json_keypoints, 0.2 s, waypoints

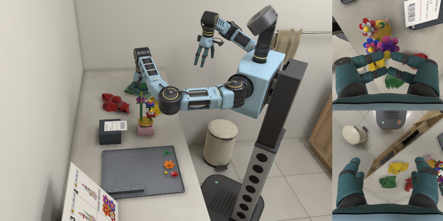R 345 -51 1189, 0 0 -100, 0 100 0, 112, tips 19 -66 131, 19 66 131, -19 66 131, -19 -66 131. L 530 264 1058, 0 0 -100, 90 43 0, 11, tips 19 13 109, 19 -14 109, -19 -7 109, -19 7 109. Base. Camera -180 1256 1855, 40 -70 -59, -85 -53 6
{"right": {"points": [344.8, -50.9, 1309.1, 344.6, -117.0, 1189.2, 344.6, 14.7, 1189.0], "thumb": [18.6, -65.8, 131.2], "index": [18.6, 65.7, 131.2], "middle": [-18.6, 65.7, 131.2], "ring": [-18.6, -65.7, 131.2]}, "left": {"points": [529.7, 264.9, 1178.5, 543.5, 270.9, 1058.4, 515.9, 257.8, 1058.5], "thumb": [18.5, 12.6, 108.8], "index": [18.6, -14.2, 108.9], "middle": [-18.6, -7.5, 108.7], "ring": [-18.6, 7.3, 108.7]}, "base": [0.0, 0.0, 0.000]}

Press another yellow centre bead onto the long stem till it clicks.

{"right": {"points": [344.6, -50.9, 1309.2, 344.5, -116.8, 1189.2, 344.5, 14.9, 1189.1]}, "left": {"points": [530.5, 267.0, 1174.0, 543.4, 272.7, 1054.0, 517.4, 260.3, 1054.0], "thumb": [18.5, 11.7, 108.3], "index": [18.6, -13.2, 108.4], "middle": [-18.6, -7.1, 108.4], "ring": [-18.6, 6.9, 108.3]}, "base": [-0.1, -0.5, 0.000]}
